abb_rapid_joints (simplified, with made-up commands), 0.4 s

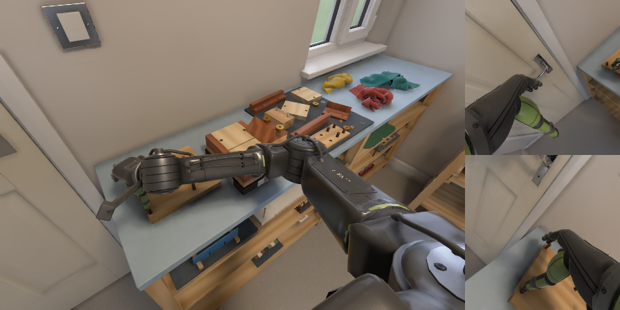R joints 68 22 -78 108 26 -70 61, 514 43 66, 25 11 -96, 86 42 27, 96, tips 20 -10 123, 24 106 124, 7 106 125, -10 40 66, -21 39 59. L joints 109 64 -72 102 83 -93 36, 481 329 317, 0 0 -100, -100 0 0, 96, tips 15 12 123, 21 -106 124, 4 -106 125, -13 -107 122, -28 -104 102. Torso joints 339. Base. Camera 97 -36 512, 65 -33 -69, -45 -89 0
T_ROB_R: MoveAbsJ [68.0,22.5,-78.2,108.0,26.3,-69.8,60.8], v10, fine, tool0;
T_ROB_R: g_MoveTo 96.0;
T_ROB_R: Set_thumb [20.3,-9.7,122.8];
T_ROB_R: Set_index [24.1,106.2,124.0];
T_ROB_R: Set_middle [6.6,106.4,125.4];
T_ROB_R: Set_ring [-9.6,40.0,65.9];
T_ROB_R: Set_little [-21.1,39.3,59.3];
T_ROB_L: MoveAbsJ [108.7,64.3,-71.6,101.6,82.6,-93.4,35.7], v10, fine, tool0;
T_ROB_L: g_MoveTo 96.0;
T_ROB_L: Set_thumb [15.1,12.0,123.1];
T_ROB_L: Set_index [21.1,-105.7,124.2];
T_ROB_L: Set_middle [4.0,-106.2,125.3];
T_ROB_L: Set_ring [-12.5,-106.9,121.5];
T_ROB_L: Set_little [-28.1,-104.4,102.2];
Set_torso [338.8];
Set_base [0.0,0.0,0.0];

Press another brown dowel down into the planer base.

T_ROB_R: MoveAbsJ [68.5,22.6,-77.4,109.1,26.3,-70.7,61.0], v40, fine, tool0;
T_ROB_R: Set_thumb [17.9,-11.9,123.1];
T_ROB_R: Set_middle [6.6,106.6,125.3];
T_ROB_R: Set_ring [-9.7,40.0,65.8];
T_ROB_R: Set_little [-20.9,39.2,59.3];
T_ROB_L: MoveAbsJ [108.8,64.4,-71.6,101.8,82.7,-93.4,35.9], v10, fine, tool0;
Set_base [-0.1,0.2,0.0];
